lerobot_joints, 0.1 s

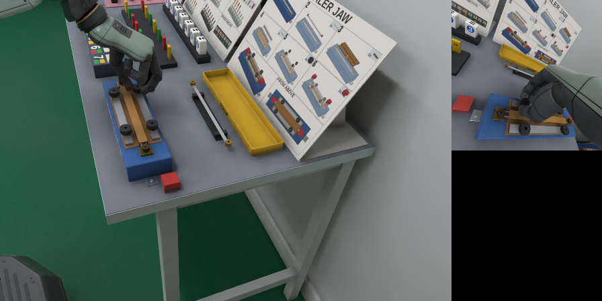R joints -10 5 92 -25 -69 43, 603 28 877, -1 0 -100, 86 -50 -1, 15, tips 20 39 148, 30 72 150, 8 74 150, -14 52 67. Torso joints 791. Base. Camera 375 -690 1361, 42 60 -68, 86 -51 7
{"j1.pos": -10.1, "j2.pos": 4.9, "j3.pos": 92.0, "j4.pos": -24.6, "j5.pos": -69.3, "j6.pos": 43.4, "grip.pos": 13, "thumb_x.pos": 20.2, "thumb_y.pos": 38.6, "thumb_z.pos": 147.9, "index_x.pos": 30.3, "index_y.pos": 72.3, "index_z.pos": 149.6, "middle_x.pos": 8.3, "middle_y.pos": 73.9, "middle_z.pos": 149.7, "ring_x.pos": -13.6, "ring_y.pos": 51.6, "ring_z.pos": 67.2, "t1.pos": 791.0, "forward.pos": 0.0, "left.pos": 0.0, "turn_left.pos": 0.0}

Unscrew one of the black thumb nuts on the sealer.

{"j1.pos": -6.0, "j2.pos": 2.8, "j3.pos": 94.4, "j4.pos": -14.8, "j5.pos": -63.0, "j6.pos": 25.1, "grip.pos": 0, "thumb_x.pos": 19.3, "thumb_y.pos": 51.7, "thumb_z.pos": 144.0, "index_x.pos": 29.5, "index_y.pos": 66.2, "index_z.pos": 147.6, "middle_x.pos": 7.9, "middle_y.pos": 66.2, "middle_z.pos": 146.6, "ring_x.pos": -13.6, "ring_y.pos": 51.6, "ring_z.pos": 67.7, "t1.pos": 791.0, "forward.pos": -0.3, "left.pos": 0.0, "turn_left.pos": 0.0}
